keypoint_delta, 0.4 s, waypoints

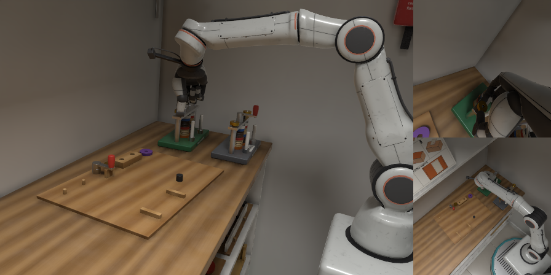R -61 300 1126, -1 100 2, -4 -2 100, 13, tips 24 42 154, 25 88 155, 9 64 89, -14 61 80, -31 59 72. Base. Camera 1276, 3 31 95, 100 -9 0

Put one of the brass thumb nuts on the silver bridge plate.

R499500500503500495504500505t500497500i499503500m500500500r499500500l501500501 B500500500
